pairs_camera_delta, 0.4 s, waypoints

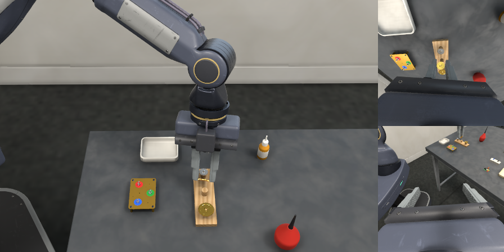R -435 236 463, 52 -8 85, 79 43 -44, 110. L 29 91 762, -4 87 49, 99 10 -9, 21. Camera 667, 2 -68 -73

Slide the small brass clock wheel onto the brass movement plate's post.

R: position x=+0 y=+0 z=+0 rotation rx=+0.0 ry=+0.1 rz=-0.1 | L: position x=-23 y=-12 z=-12 rotation rx=+11.5 ry=+14.4 rz=+3.0 grip=-3
